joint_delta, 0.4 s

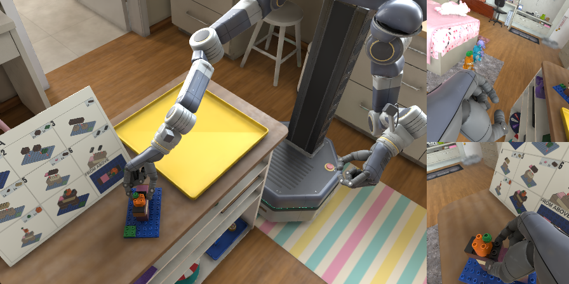R joints 1 73 -74 28 29 -36 109, 819 -57 82, 50 50 -71, 71 -71 0, 18, tips 15 24 125, 15 69 125, 7 44 63, -10 41 56, -22 41 51. L joints 96 21 -57 121 57 -76 39, 449 311 165, 47 -67 -58, -82 -58 -1, 4, tips 17 -33 106, 18 -61 108, 7 -43 74, -10 -41 66, -22 -40 59. Torso joints 430. Base. Camera 1071 415 916, -49 -42 -77, -68 74 3

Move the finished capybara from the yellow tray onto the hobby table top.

R500500500500500500501509t500495500i500506500m500499508r500499505l500498506 L500500500500500500500499t500500500i501500499m500500500r500500500l501500500 B500500500
